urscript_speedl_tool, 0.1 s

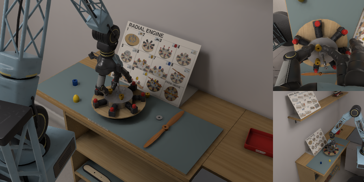R -109 830 1161, 1 100 7, 62 -6 78, 21, tips 0 -24 176, 30 103 173, 0 20 178, -30 102 173. Base. Camera 1844, 1 59 81, 100 -1 0

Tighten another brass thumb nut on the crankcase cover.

speedl(in_tool([0.000, 0.000, 0.000, -0.03, 0.03, -1.82]), a=5)
rq_move(212)
set_thumb([0.000, 0.000, 0.000])
set_index([0.000, 0.000, 0.000])
set_middle([0.000, 0.000, 0.000])
set_ring([0.000, 0.000, 0.000])
set_base([0.000, 0.000, 0.00])
